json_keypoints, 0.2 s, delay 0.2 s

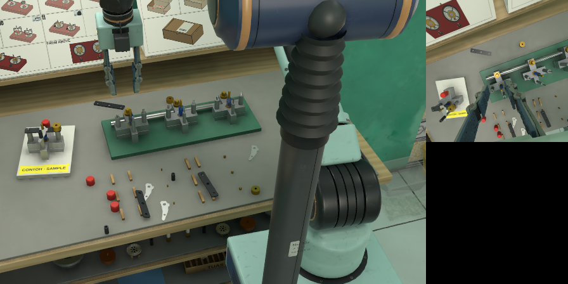R 573 286 154, 6 0 -100, -2 -100 0, 41. Camera -565 379 979, 72 -20 -66, -24 -97 2
{"arm": {"points": [565.8, 286.2, 273.7, 573.1, 316.4, 153.9, 572.0, 255.8, 153.9]}}

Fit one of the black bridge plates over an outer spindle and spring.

{"arm": {"points": [617.0, 320.5, 218.3, 665.4, 363.5, 102.6, 629.9, 256.7, 102.9]}}
